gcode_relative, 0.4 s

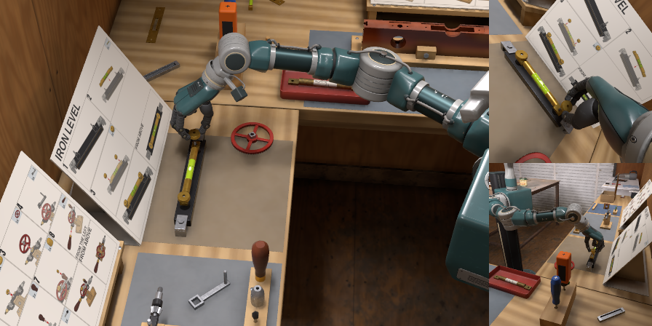R 747 -27 87, 1 0 -100, 73 69 0, 20, tips 16 29 124, 24 66 125, 6 63 125, -10 42 56, -22 42 51. Base. Camera 29 1102 1426, 31 -60 -74, -89 -45 -1

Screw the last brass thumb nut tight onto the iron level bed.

G91 G1 X0.8 Y-0.5 Z-9.1 A0.0 B0.0 C0.0 S5.3
